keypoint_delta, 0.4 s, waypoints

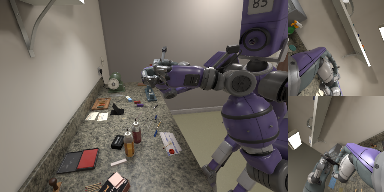R 52 126 409, 37 4 -93, -93 4 -37, 3, tips 17 34 107, 18 57 109, 6 45 63, -10 43 56. L 43 79 426, -59 -16 79, 80 -4 59, 0, tips 18 -37 106, 19 -53 108, 6 -45 62, -10 -43 55. Camera 503, -2 41 91, 100 4 0

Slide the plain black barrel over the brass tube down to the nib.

R500499500513500506486501495t500490501i499511499m500499506r500498505 L500500500500500500500500500t501496499i502511492m500500500r500500500
